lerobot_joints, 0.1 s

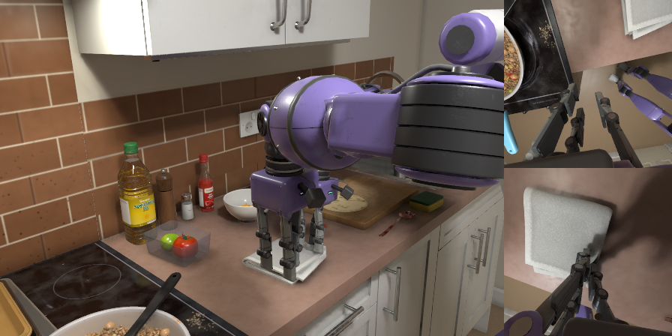R joints 60 85 -47 132 -101 76 -77, 426 -218 41, 8 11 -99, -63 -76 -13, 5. L joints 117 65 -87 113 -78 80 -153, 509 85 165, 0 0 -100, -71 -71 0, 30. Torso joints 477. Camera 551 791 562, 2 -95 -30, -100 -1 -4
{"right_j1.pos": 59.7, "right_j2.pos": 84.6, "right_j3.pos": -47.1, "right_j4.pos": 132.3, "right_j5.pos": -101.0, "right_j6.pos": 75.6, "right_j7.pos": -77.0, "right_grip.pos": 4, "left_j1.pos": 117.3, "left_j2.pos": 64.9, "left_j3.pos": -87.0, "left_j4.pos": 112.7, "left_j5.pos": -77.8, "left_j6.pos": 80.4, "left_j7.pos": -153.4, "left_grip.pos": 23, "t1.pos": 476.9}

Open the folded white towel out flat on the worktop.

{"right_j1.pos": 60.2, "right_j2.pos": 83.7, "right_j3.pos": -47.2, "right_j4.pos": 131.9, "right_j5.pos": -101.2, "right_j6.pos": 76.2, "right_j7.pos": -76.7, "right_grip.pos": 0, "left_j1.pos": 117.3, "left_j2.pos": 64.9, "left_j3.pos": -87.0, "left_j4.pos": 112.7, "left_j5.pos": -77.8, "left_j6.pos": 80.3, "left_j7.pos": -153.4, "left_grip.pos": 23, "t1.pos": 476.9}
